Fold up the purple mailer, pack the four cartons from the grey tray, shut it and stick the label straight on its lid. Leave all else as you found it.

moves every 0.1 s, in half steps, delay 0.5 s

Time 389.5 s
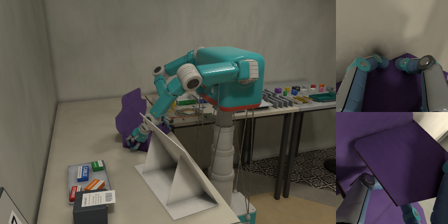C519 R478665651469553421480415450000t500493622i598500607m500504622r412500613e486610761 L453672605446579527419458459018t500515620i516500623m500484625r482500623e525573576

Lm500495498
Lm500497498
Lm500501499
Lm500503501
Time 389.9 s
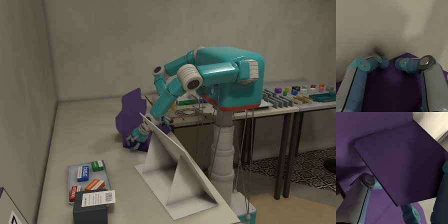C519 R478665651469553421480415450000t500493622i598500607m500504622r412500613e486610761 L453672606446579528419459459018t500515620i516500623m500484624r482500623e525573576

hold
Lm500503501
Lm500504500
Lm500505500
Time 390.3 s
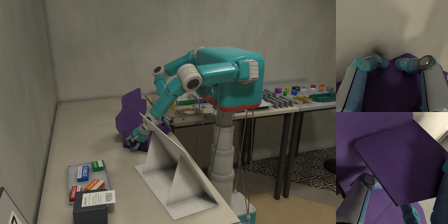C519 R478665651469553421480415450000t500493622i598500607m500504622r412500613e486610761 L453672605446579527419458459022t500515620i516500623m500479622r482500623e525573576

Lm500506500
Lm500506499
L500532500
L500534500m500505497
